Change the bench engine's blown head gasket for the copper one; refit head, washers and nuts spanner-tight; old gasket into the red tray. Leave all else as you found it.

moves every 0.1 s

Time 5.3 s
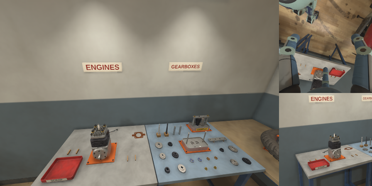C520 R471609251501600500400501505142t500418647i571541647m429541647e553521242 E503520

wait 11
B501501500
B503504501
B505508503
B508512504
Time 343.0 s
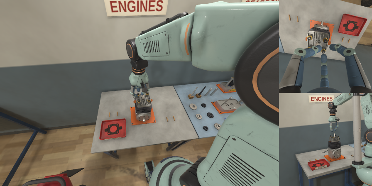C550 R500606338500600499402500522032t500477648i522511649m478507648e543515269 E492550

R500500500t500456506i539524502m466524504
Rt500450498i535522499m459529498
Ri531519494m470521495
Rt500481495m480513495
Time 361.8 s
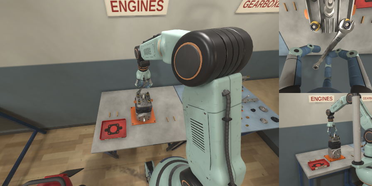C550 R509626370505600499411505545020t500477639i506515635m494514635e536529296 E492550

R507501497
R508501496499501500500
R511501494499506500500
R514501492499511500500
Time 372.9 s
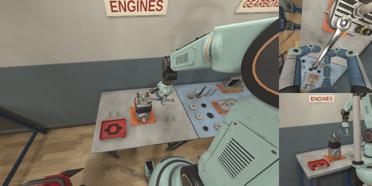C550 R537626339499600493511507599016t500477639i507510634m494510635e549515272 E492550

R497500481500518500500t500500501
R496500481499519500500
R494500481499519501500
R492500481500519501500
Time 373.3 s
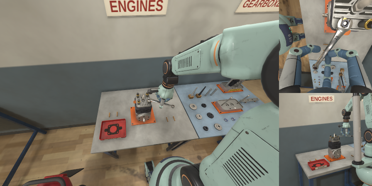C550 R535626332497600494538507592018t500477639i507512635m494512635e550513266 E492550

R491500482500518500500
R490500482499518500500
R488500483499519501500
R487500484499519501500
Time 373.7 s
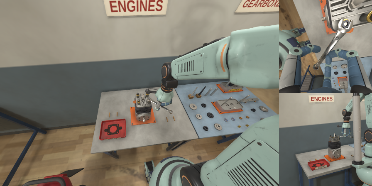C550 R532626327495600495562507578020t500477639i506515635m494514635e550512261 E492550

R486500484500517501500
R489500488500511500500
R493500493
hold
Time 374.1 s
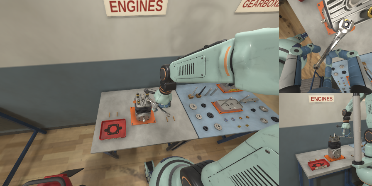C550 R530626325495600496572506569021t500477639i507515635m494515636e550512259 E492550

hold
R491500492499505501500
R487500490499511501500
R485500489500514501500
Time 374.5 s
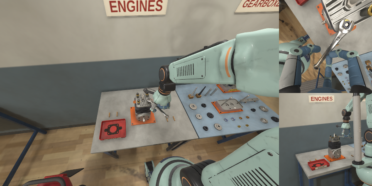C550 R529626323494600496577507563022t500477639i507516635m494516636e550512258 E492550

R485501490500513500500
R487501492500508500500
hold
hold
